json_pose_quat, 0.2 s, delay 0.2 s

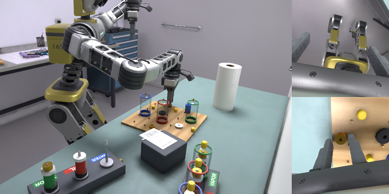R 446 -159 38, 0 0 -100, -29 -96 0, 30. L 255 115 287, 0 0 -100, 0 -100 0, 110. Base. Camera 311 -1145 476, 2 92 -39, 100 0 5
{"right": {"position": [0.446, -0.159, 0.038], "rotation": [0.001, -0.989, 0.149, -0.001], "gripper": 0.030}, "left": {"position": [0.255, 0.115, 0.287], "rotation": [0.001, 1.000, 0.000, 0.000], "gripper": 0.110}, "base": [0.000, 0.000, 0.000]}

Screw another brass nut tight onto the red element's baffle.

{"right": {"position": [0.446, -0.159, 0.024]}}
